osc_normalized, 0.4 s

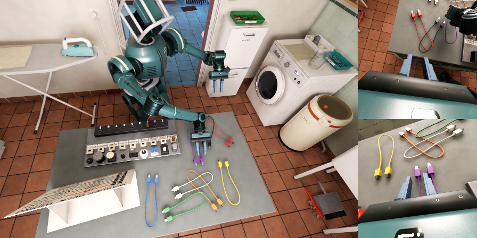R 639 -181 40, 61 -54 -58, -67 -75 0, 30. L 486 167 190, 45 -37 -81, -64 -77 0, 28. Base. Camera 757 -612 968, -33 46 -82, 76 65 6

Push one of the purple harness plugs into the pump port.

[0.122, -0.101, -0.120, 0.000, 0.000, 0.000, 0.46, 0.000, 0.000, 0.000, 0.000, 0.000, 0.000, 0.49, 0.000, 0.000, 0.000]
